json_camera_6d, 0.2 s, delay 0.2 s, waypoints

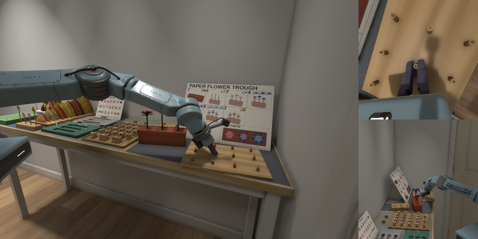R 133 122 620, 54 76 37, 28 25 -92, 9. Camera 1084, 2 -97 -26
{"arm": {"position": [0.133, 0.122, 0.620], "rotation": [0.796, -0.601, 0.079, 0.284, 0.255, -0.924], "gripper": 0.009}}

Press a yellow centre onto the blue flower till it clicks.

{"arm": {"position": [0.134, 0.120, 0.618], "rotation": [0.793, -0.604, 0.078, 0.284, 0.253, -0.925], "gripper": 0.029}}
